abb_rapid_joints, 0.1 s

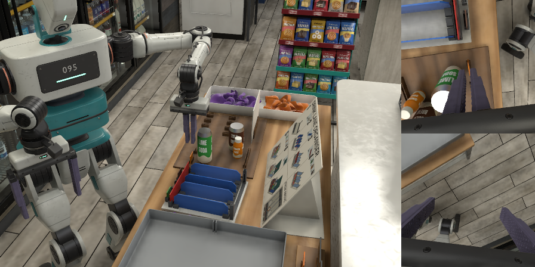R joints 92 41 -74 84 -90 107 -136, 518 -245 237, 0 0 -100, 0 -100 0, 128. L joints 85 75 -88 125 87 -88 -3, 359 318 115, 0 0 -100, -80 -60 0, 9. Torso joints 330. Base. Camera 1419 -470 968, -67 52 -53, 62 78 -1
T_ROB_R: MoveAbsJ [91.9,40.8,-74.2,84.4,-90.2,107.0,-136.2], vmax, fine, tool0;
T_ROB_R: g_MoveTo 128.0;
T_ROB_L: MoveAbsJ [84.6,74.6,-88.2,124.6,86.9,-88.1,-3.0], vmax, fine, tool0;
T_ROB_L: g_MoveTo 9.5;
Set_torso [330.1];
Set_base [0.0,0.0,0.0];

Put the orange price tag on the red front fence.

T_ROB_L: MoveAbsJ [81.4,74.2,-89.8,124.0,83.6,-84.8,-3.0], vmax, fine, tool0;
T_ROB_L: g_MoveTo 9.7;
